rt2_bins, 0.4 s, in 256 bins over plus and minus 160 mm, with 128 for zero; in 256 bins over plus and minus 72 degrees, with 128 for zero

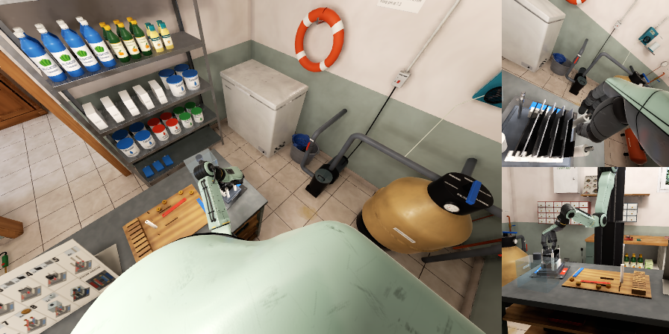R 496 -291 132, 0 0 -100, -19 -98 0, 19, tips 19 37 149, 31 76 150, 8 75 150, -13 49 77. Base. Camera 84 -49 940, 43 -39 -82, -67 -74 0

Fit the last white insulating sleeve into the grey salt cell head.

0 129 129 141 128 128 128 213 128 128 128 128 128 128 128 128 128 128 127 130 128 128 128
